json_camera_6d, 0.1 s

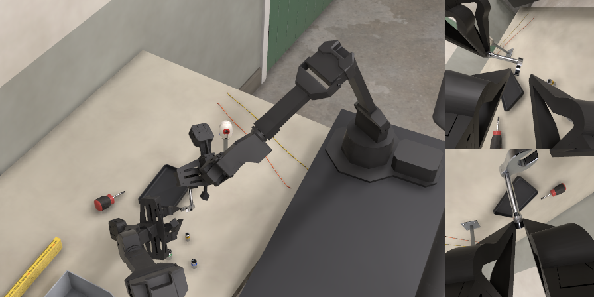R -81 76 1836, -44 19 88, -86 18 -47, 11. L -111 162 1807, 49 -25 83, 12 97 22, 27. Camera 2268, 0 -70 -72
{"right": {"position": [-0.081, 0.076, 1.836], "rotation": [0.249, 0.965, -0.085, -0.862, 0.181, -0.473], "gripper": 0.011}, "left": {"position": [-0.111, 0.162, 1.807], "rotation": [0.860, 0.003, -0.510, 0.125, 0.968, 0.216], "gripper": 0.027}}

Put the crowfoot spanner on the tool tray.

{"right": {"position": [-0.086, 0.070, 1.842], "rotation": [0.241, 0.970, -0.041, -0.864, 0.195, -0.465], "gripper": 0.006}, "left": {"position": [-0.125, 0.177, 1.786], "rotation": [0.860, 0.003, -0.510, 0.125, 0.968, 0.216], "gripper": 0.027}}
